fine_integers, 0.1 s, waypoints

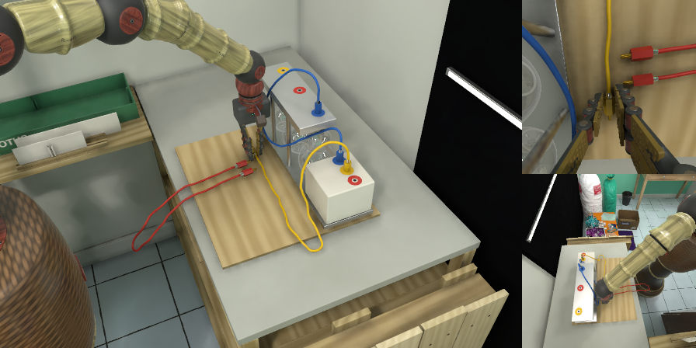R 750 213 870, 0 4 -100, -98 18 0, 17. Camera 240 -734 1773, 36 64 -68, 85 -53 -6
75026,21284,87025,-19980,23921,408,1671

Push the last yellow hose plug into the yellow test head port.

72914,21698,89097,-19933,23923,450,44
